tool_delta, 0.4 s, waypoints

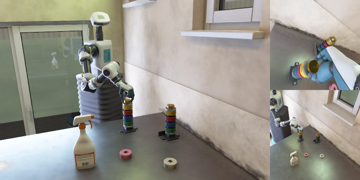R -60 456 1382, -1 100 0, 100 1 -10, 22, tips 15 21 124, 14 72 125, 7 43 69, -9 40 61, -21 40 55. Base. Camera 665, -1 27 96, 100 3 0

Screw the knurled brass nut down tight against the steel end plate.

R499500500500500604486t501519496i503480495m500500497r500500496l500501497 B500500500
